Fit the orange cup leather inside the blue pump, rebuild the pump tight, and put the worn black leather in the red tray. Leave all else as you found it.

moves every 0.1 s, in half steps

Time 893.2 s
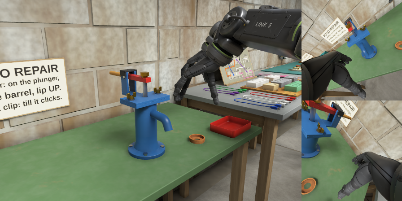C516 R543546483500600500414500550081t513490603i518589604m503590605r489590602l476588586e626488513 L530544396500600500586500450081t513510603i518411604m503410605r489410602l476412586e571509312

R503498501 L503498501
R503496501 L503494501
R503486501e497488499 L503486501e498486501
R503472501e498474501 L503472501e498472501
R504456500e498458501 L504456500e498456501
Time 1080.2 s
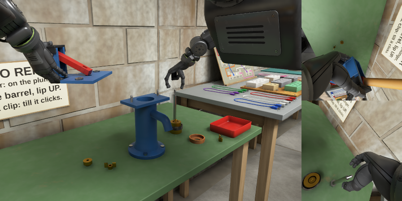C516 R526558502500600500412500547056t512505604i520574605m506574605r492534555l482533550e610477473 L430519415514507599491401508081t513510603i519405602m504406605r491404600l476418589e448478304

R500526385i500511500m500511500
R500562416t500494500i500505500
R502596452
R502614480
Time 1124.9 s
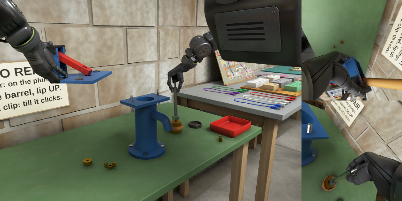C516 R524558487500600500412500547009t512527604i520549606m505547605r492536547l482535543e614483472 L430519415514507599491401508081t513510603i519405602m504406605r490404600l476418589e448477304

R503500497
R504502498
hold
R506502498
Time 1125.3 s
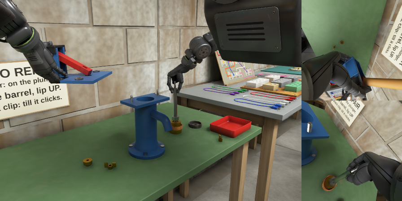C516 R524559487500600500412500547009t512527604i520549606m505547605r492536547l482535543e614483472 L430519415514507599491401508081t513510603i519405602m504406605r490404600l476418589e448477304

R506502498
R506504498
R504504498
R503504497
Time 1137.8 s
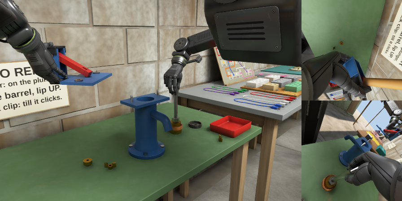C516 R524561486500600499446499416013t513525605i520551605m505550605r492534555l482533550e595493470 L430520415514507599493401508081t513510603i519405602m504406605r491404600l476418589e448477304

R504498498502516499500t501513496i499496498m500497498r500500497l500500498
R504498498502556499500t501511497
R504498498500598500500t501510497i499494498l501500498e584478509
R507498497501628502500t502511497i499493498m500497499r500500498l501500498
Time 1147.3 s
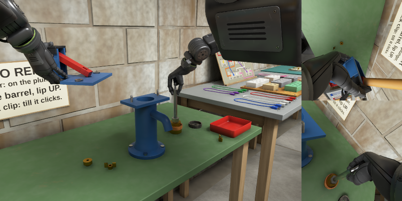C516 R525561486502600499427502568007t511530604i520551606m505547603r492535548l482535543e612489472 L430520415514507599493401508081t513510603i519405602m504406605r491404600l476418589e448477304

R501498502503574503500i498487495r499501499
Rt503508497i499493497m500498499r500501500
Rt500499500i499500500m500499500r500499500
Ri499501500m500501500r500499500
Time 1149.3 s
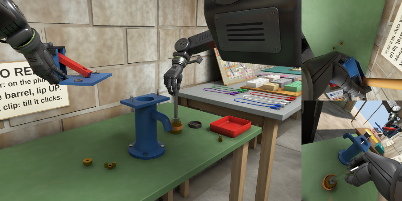C516 R524561486500600500444500417015t513525604i520552605m505552605r492534555l482532550e595494470 L429520415514507599493401509081t513510603i519405602m504406605r491404600l476418589e448477304

Rt500498500i500496500m500496500
Rt500504499i500499499m500499499r500500499l501501499
Rt501508498i499498499m500498498r500500497l501500498
Ri499498499l501500498
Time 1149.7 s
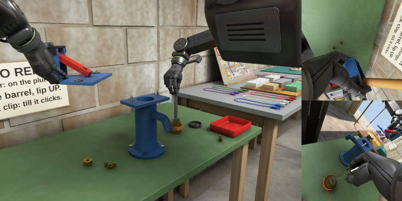C516 R524561486500600500447500415011t513526604i520550605m505549604r492534554l482533549e594494470 L430520415514507599493401508081t513510603i519405602m504406605r491404600l476418589e448477304

Ri499496499m500498500l501500498
Rr500500498l501500498
Rm500499500r500500498l500500498
Rt501508498i499495498m500498499r500500498l500500498 Lr499522505
Rt501510497i499494498m500497499r500500498l500500498
Rt501512497i499493498m500497499r500500498
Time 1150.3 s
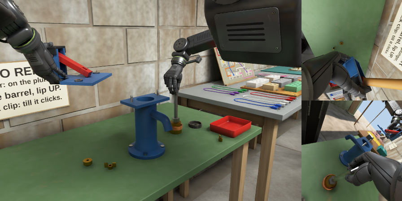C516 R524561486500600500447500415009t513527604i519550605m505547604r492533550l482533545e594494470 L430520415514507599493401509081t513510603i519405602m504406605r490404600l476418589e448477304

Rr500500498l500501498
R504496498500518500500i499492498r500501498
R504498498500560500500t501512496
R506498498500602500500l500501499e587486507
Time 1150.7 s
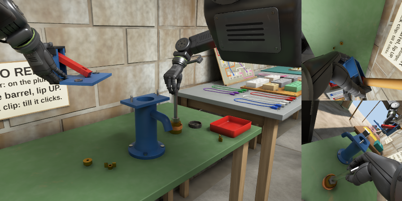C516 R524561486501600501432501427008t511528604i520550605m505546604r492534548l482534544e597493471 L430520415514507599493401508081t513510603i519405602m504406605r490404600l476418589e448477304

R508498499501628502500t502513496m500497498r499501499
R506498498502630504500t504514495i498491497m500496498e573440509
R503498497500614504500t504516494i498491496m500495497r500501499l500501500
R502498495498596505500t505517494i498490496m500494497r500501499
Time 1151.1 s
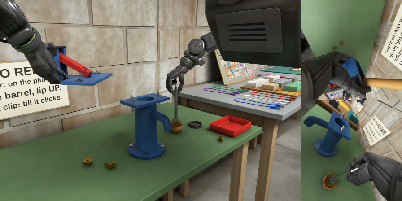C516 R525561486502600502400502490007t511528604i520549605m505546603r492535547l482535543e611485472 L430520415514507599493401508081t513510603i519405602m504406605r490404600l476418589e448477304

R504498494497584503500e505462502 Lr500522505
R503498490496586502500r500501500e518512497
R504498494498600501500e518556492
R504500500501616502500
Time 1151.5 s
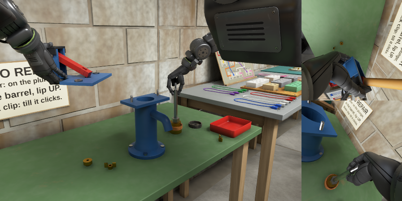C516 R525561485502600499409503542007t511528604i521549605m505546603r492536547l482535543e613483472 L430520415514507599493401509081t513510603i519405602m504406605r491404600l476418589e448477304

R502500506503630503500
R500498504505620502500e455550495
R501498502503582503500
Rt504510497i498494498m499497499
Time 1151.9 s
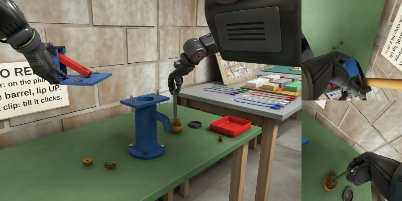C516 R524561486500600500449500586007t511528604i521549605m505546604r492536547l482535543e609492471 L429520415514507599493401509081t513510603i519405602m504406605r491404600l476418589e448477304

Rt501502500i500499500m500499500
Rt500499500i500501500m500501500
Rt500498500m501502500
R504500500502482499500t500498500i500502500m500502500
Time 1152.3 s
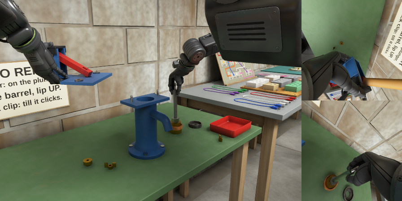C516 R524561486500600500451500587012t511526604i521551605m506548604r492536547l482535543e609493471 L430520415514507599493401508081t513510603i519405602m504406605r491404600l476418589e448477304

R504500498499438498500t500498500i500502500m500503500
R504498498499400498500t501497500i500504500m500504500e538464504
R506498498500384500500t501497499m500503499
R506496498499386503500t500499500e497432510
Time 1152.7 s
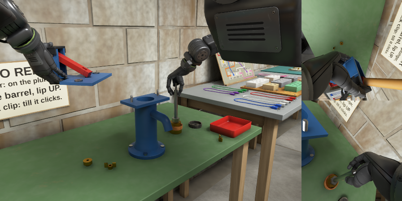C516 R524562485502600499413502549019t511522604i521555605m505552603r492536547l482535543e613488472 L430520415514507599493401508081t513510603i519405602m504406605r491404600l476418589e448477304

R507494501500396504500t501500500i500501500m500502500r500498502l500498502
R502492506502410504500m500502501
R501492508502420506500r500499502e481502501
R502494504502418504500m500501501r500500502l501499502
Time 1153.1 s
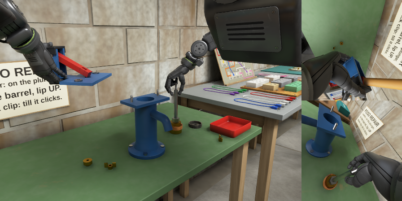C516 R524562486502600500400502504020t512523604i521555605m505554604r492534549l482533545e611481473 L430520415514507599493401508081t513510603i519405602m504406605r491404600l476418589e448477304

R504496498499398503500i499501500m500501501r500501504l501499502
R505498496499378503500r500500503l501499502
R502496495497364503500m500501500r500500503
R502496495497368503500t501502500i500496500m500497500r500499503l500500503e387534488
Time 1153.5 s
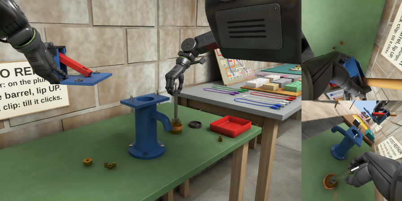C516 R525561486501600501418502442021t512523604i520556605m505556605r492534553l482532547e604491471 L430520415514507599493401509081t513510603i519405602m504406605r491404600l476418589e448476304

R502496495499408503500t501504500i500495500m500495500
Ri500495500
Rt500503501i500495500m500495500
Rt500501500i500499500m500499500
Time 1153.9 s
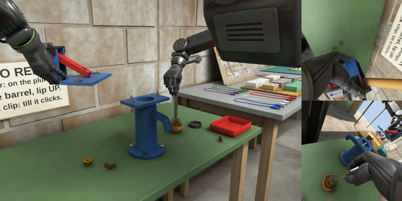C516 R524561486500600500448500415013t513525605i520551606m505550605r492534555l482532550e594493470 L430520415514507599493401509081t513510603i519405602m504406605r491404600l476418589e448477304

R506498500500502500500t501507498i499497499m500498499r500500499l500501499
R504498498500512500500t501509497i499496498m500498498r500500497l501500498
R504498498500552500500i499495498l501500498
R504498498502596499500t501510497i499493498m499496499l501500498e582482510
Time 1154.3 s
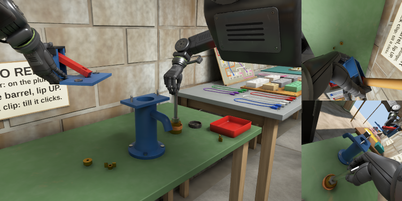C516 R524561486501600500434501424010t512527604i520550605m505548604r492534553l483533548e596493471 L429520415514507599493401509081t513510603i519405602m504406605r491404600l476418589e448477304

R506498498502626499500t502512497i499491498m499495499r500500498l500500498
R506496498501632502500t503513496i499491497r500500498l500500498e573444509
R505496496500616504500t504514495i498490496m500496498r500500498l500500498
R503496497498596505500t504516494i497490496m500496498r500500498
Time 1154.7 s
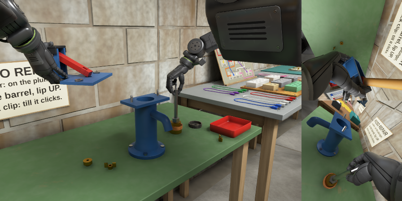C516 R525562486502600501401502487007t511528604i520549605m505546604r492533550l482533545e610484472 L430520415514507599493401508081t513510603i519405602m504406605r491404600l476418589e448477304

R502496495498580505500t505517494i497489496r500500498l500501498e495446504
R503498490497576503500e513498499
R503498490499588503500r499501498e526550494
R503498497501606502500e522574491
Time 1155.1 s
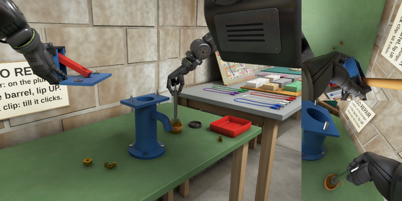C516 R524561485502600499404502527007t511528604i520550605m504546604r492534548l482534544e612481473 L430520415514507599493401509081t513510603i519405602m504406605r491404600l476418589e448477304

R504498505503624501500 Lr499522505
R502498506503632503500
R502498504503604503500
Rt505514495i498490496r500501500l500501500
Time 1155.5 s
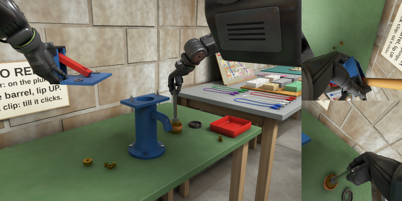C516 R524561486500600500447500585007t511529604i520550606m504546604r491534548l482534544e610492471 L430520415514507599493401509081t513510603i519405602m504406605r490404600l476418589e448477304

R504498500t502506498i499496498m500498499
Rt500499500i500501500m500501500r500499500l500499500
Rt500499500i500501500r500499500l500499500
R504498500500496500500t500498500i500502500m500502500
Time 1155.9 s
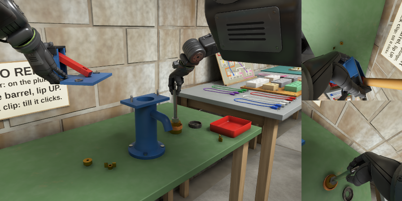C516 R524561486500600500451500587011t510527604i520552606m504547604r491534548l482534544e609493471 L430520415514507599493401508081t513510603i519405602m504406605r490404600l476418589e448477304

R504498498500462500500t500498500i500502500m500503500e514484503
R504498498500418500500t501496500i500505500m500506500
R506498498498390501500t502496500i500504500m500507501r500500502l501499502
R506498498498384501500m501507501r500501504l501499504e514440507
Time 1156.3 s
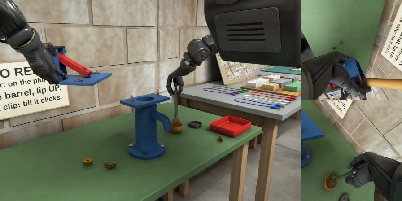C516 R524562485502600500423502564019t511523604i520556605m504553604r492534548l482533544e613489472 L430520415514507599493401508081t513510603i519405602m504406605r490404600l476418589e448477304

R506496500499390503500t501499501m501503501r500500504l500500503
R503494503502402504500t501501501l500500502 Lr500522505
R501492508502414506500r500500502l500500501e480480504
R500492506502422504500l500500501e485520500
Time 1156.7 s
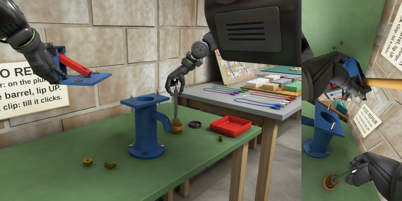C516 R525562486502600500400502509022t512522605i520556605m505556605r492534552l482533547e611480473 L430520415514507599493401509081t513510603i519405602m504406605r491404600l476418589e448477304

R503496501501410502500r500500502l500500501e485554495
R503496497499388503500l501500501
R505498496497370503500r500500502l501500501
R502496495497360503500t500502500i500499500l500500502e391548487
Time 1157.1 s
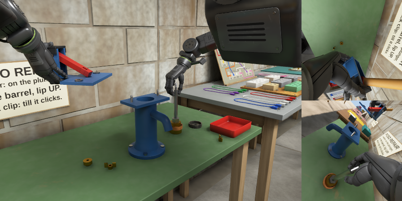C516 R525562486501600501418502442021t513523605i520556605m505556605r492534555l482533549e606490472 L430520415514507599493401509081t513510603i519405602m504406605r491404600l476418589e448477304

R502496495497386503500t500506500i500494500m500495500
R501496493499432503500t500506500l500500501
Rt500506500i500494500m500495500
Rt500502499m500497500
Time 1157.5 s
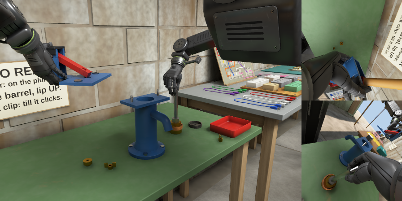C516 R524561486500600500447500415012t512526606i520551606m505551605r492534555l482533550e594493470 L429520415514507599493401509081t513510603i519405602m504406605r491404600l476418589e448476304

Rt501509497i499497499m500498499r500500499l500500499
Rt502515495i499494498m500496498r500500497l501500498
R504498498t502516494i499494497m500496497
Rt502509497i499495498m500499499l501500498
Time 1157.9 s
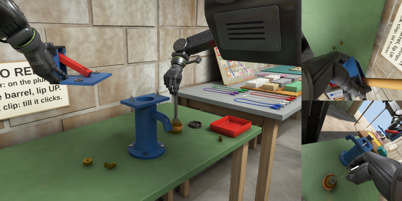C516 R524561486500600500447500415008t512530604i521552606m505548603r492534553l482533548e594493470 L430520415514507599493401509081t513510603i519405602m504406605r491404600l476418589e448477304

Ri498493498r500500498l501500498
Rt502510497i498491497m500499500r500500498
Rt502512496m500498499r500500498l500500498
Rt503513496r500500498l500500498
Rr500500498
Ri498491497r500500498l500501498
R506496498500506500500
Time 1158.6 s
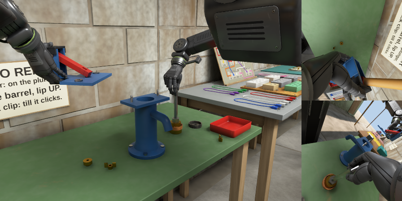C516 R524561486500600500447500415008t512529604i520551605m505548603r492534549l482533545e594493470 L430520415514507599493401509081t513510603i519405602m504406605r491404600l476418589e448477304

R506496498500546500500
R506498498500590500500r500501499l500501499e578482511
R506498498500624500500
R506496498501634502500t504515495i498490496m499497499
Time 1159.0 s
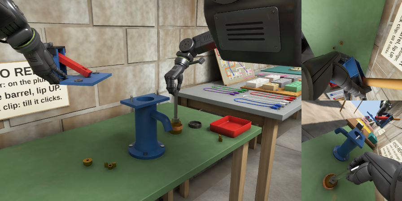C516 R524562486502600501418502443008t511529604i520551605m505548603r492534548l482534543e604490472 L430520415514507599493401509081t513510603i519405602m504406605r491404600l476418589e448477304

R505496496500618504500t505517494i498489496r499501499e544436508
R502496495500596504500t505519493i498488496m500496499l500501500
R502496495498580505500m500497499e492434506
R503498492497576503500r500501499e508486499
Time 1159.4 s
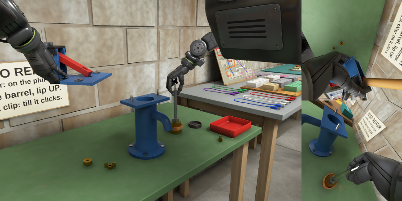C516 R525562486502600501400502497007t511530604i520551605m505546603r491535547l482535543e610478473 L430520415514507599493401508081t513510603i519405602m504406605r491404600l476418589e448476304

R503498490498586501500i498487495e522542495
R503498497500600500500e527572491 Lr499522505
R503498503503618501500
R503498507503632503500t507517494
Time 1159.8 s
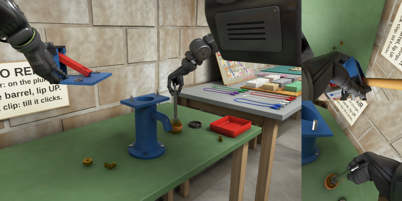C516 R525562485502600499411503546006t510531604i521551605m505546603r491536547l482535543e613486472 L430520415514507599493401508081t513510603i519405602m504406605r490404600l476418589e448477304

R502496504503610503500e459546495
R501496502503568503500t508516494
Rt504508497i498494498m500499499
Rt499500500i500499500m500501500
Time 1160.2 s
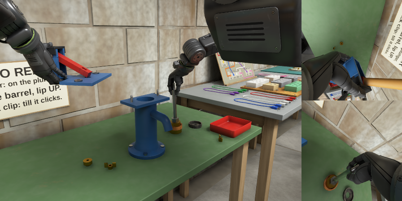C516 R524561486500600500450500586006t510531604i522551605m505546603r491536547l482535543e609492471 L429520415514507599493401509081t513510603i519405602m504406605r490404600l476418589e448477304

R506498500t500499500i500501500
R506498500500500500500t500499500i500501500m500502500
R504498498500470500500t501498500i500502500m500503500
R504500498500426500500t501497499i500503499m500504500
